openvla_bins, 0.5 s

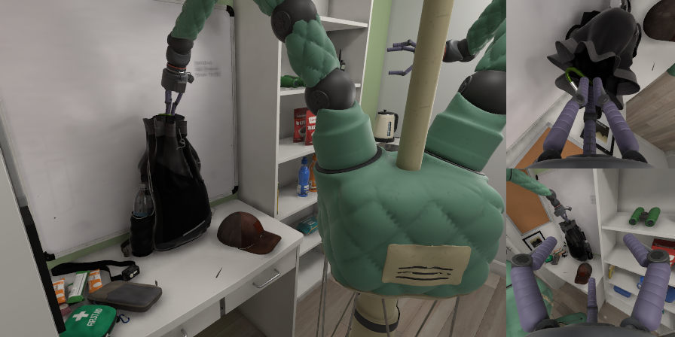R 495 -408 1058, -97 -1 24, 18 -68 71, 102. L -301 -206 1050, -29 81 51, 96 21 20, 9. Camera 706, 0 -94 -34

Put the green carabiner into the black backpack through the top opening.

128 128 128 128 128 128 255 127 177 147 128 128 128 0
